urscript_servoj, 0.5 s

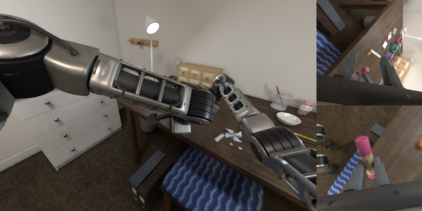R joints 63 18 -20 43 -121 104 -84, 587 -214 90, -5 52 -86, 100 4 -3, 19. L joints 112 -8 -110 92 65 -82 15, 492 -84 192, 74 11 -66, 67 -4 74, 46. Torso joints 326. Camera 129 -8 471, 84 -8 -53, -9 -100 0
servoj([1.1069, 0.3206, -0.3485, 0.7521, -2.1139, 1.8213, -1.4727]) # right
rq_move(211) # right
servoj([1.9525, -0.1350, -1.9238, 1.5985, 1.1275, -1.4279, 0.2584]) # left
rq_move(149) # left
set_torso([0.326])

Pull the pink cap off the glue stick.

servoj([1.0968, 0.3163, -0.3210, 0.7533, -2.0983, 1.8172, -1.4076]) # right
rq_move(254) # right
servoj([1.9493, -0.1621, -2.1439, 1.6365, 0.7298, -1.0952, -0.0212]) # left
